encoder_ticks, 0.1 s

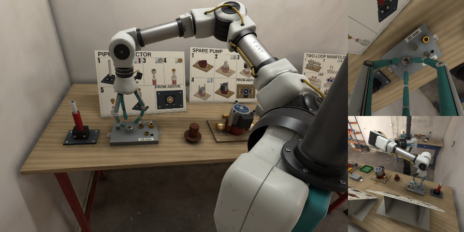R joints 123 26 -121 89 -65 73 66, 560 -55 72, -1 0 -100, -97 24 1, 44, tips 0 -28 200, 24 14 199, -24 14 200. Torso joints 273. Camera 52 263 547, 52 -61 -60, -72 -69 9
3443,2347,666,3065,1309,2881,2803,44,0,-28,200,24,14,199,-24,14,200,273

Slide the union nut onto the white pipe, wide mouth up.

3438,2347,664,3066,1305,2876,2804,38,0,-23,200,20,11,199,-20,11,200,273
